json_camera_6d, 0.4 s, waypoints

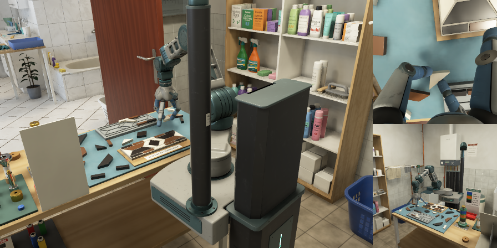R -90 -37 1518, 4 91 41, -96 -8 26, 22, tips 0 -20 158, 118 0 143, 0 21 158, -117 0 144. Base. Camera 1510, -3 -91 -42
{"arm": {"position": [-0.090, -0.037, 1.518], "rotation": [-0.275, 0.407, -0.871, -0.961, -0.083, 0.264], "gripper": 0.022, "thumb": [0.000, -0.020, 0.158], "index": [0.118, 0.000, 0.143], "middle": [0.000, 0.021, 0.158], "ring": [-0.117, 0.000, 0.144]}, "base": [0.000, 0.000, 0.000]}

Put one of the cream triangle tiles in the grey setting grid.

{"arm": {"position": [-0.190, -0.033, 1.494], "rotation": [0.026, 0.406, -0.913, -0.999, 0.045, -0.008], "gripper": 0.007, "thumb": [0.000, -0.017, 0.157], "index": [0.116, 0.000, 0.144], "middle": [0.000, 0.016, 0.156], "ring": [-0.118, 0.000, 0.143]}, "base": [0.000, 0.000, 0.000]}
